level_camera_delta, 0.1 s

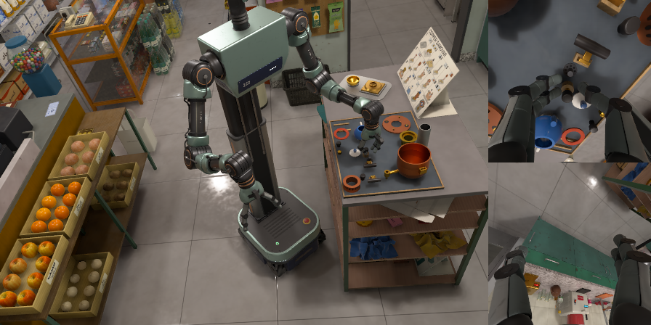R -153 1127 835, 17 96 -24, 81 0 59, 126, tips 0 -75 146, 12 74 147, -12 74 147. L 334 1334 1289, -1 100 0, -94 -1 -33, 24, tips 0 21 146, 12 -20 147, -12 -20 147. Base. Camera 2268, -14 70 70, 98 19 0

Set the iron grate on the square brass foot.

R500500501500500500500i500500500m500500500 L497508491499502500501t500500500i500500500m500500500 B500500500
